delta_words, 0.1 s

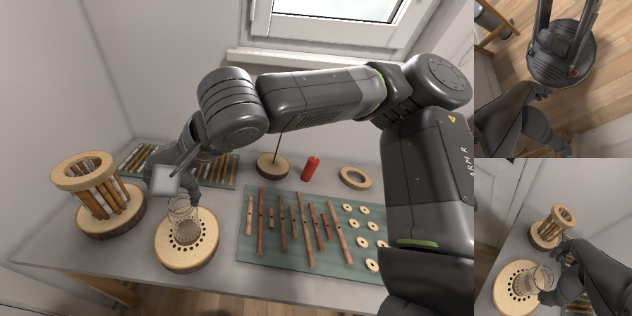R -103 280 207, 0 100 1, -93 -1 36, 68, tips 15 5 124, 24 88 126, 6 88 125, -10 40 66, -21 39 59. L -298 631 -65, -48 88 -4, -88 -48 2, 96, tips 15 12 123, 21 -106 124, 4 -106 125, -13 -107 122, -28 -104 102. Base. Head -24 32. Camera 1270, 5 65 76, 100 -7 0

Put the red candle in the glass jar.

R up 7 near 1 open 1t500500500i500500500m500500500r500500500l500500500 L right 0 B500500500
